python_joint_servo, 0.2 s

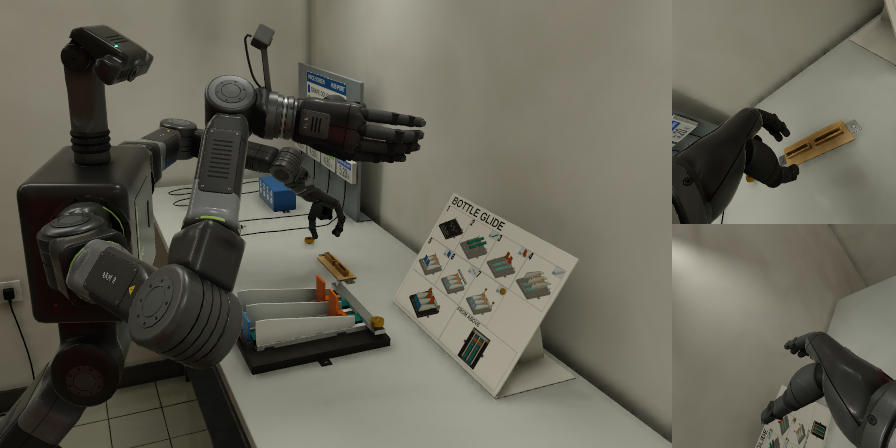R joints 96 58 -44 126 -134 91 -36, 470 -243 547, 83 54 -11, 54 -84 -8, 96, tips 15 -12 123, 21 106 124, 4 106 125, -13 107 122, -28 104 102. L joints 90 81 -97 107 57 -58 57, 468 453 100, 0 0 -100, -94 -34 0, 46, tips 15 -16 124, 24 -78 126, 7 -77 125, -10 -40 66, -22 -39 59. Torso joints 315. Base. Camera 275 -1138 721, 13 93 -35, 99 -13 2
right.servo_j([1.682, 1.021, -0.775, 2.207, -2.337, 1.591, -0.630])
right.gripper.move(0.096)
right.move_thumb(0.015, -0.012, 0.123)
right.move_index(0.021, 0.106, 0.124)
right.move_middle(0.004, 0.106, 0.125)
right.move_ring(-0.013, 0.107, 0.122)
right.move_little(-0.028, 0.104, 0.102)
left.servo_j([1.569, 1.419, -1.698, 1.866, 0.990, -1.008, 0.990])
left.gripper.move(0.046)
left.move_thumb(0.015, -0.016, 0.124)
left.move_index(0.024, -0.078, 0.126)
left.move_middle(0.007, -0.077, 0.125)
left.move_ring(-0.010, -0.040, 0.066)
left.move_little(-0.022, -0.039, 0.059)
torso.move(0.315)
base.move(0.000, 0.000, 0.000)

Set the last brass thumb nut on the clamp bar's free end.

left.servo_j([1.536, 1.460, -1.689, 1.789, 0.974, -1.001, 1.036])
left.gripper.move(0.047)
left.move_thumb(0.015, -0.016, 0.125)
left.move_middle(0.007, -0.078, 0.125)
left.move_little(-0.021, -0.039, 0.059)
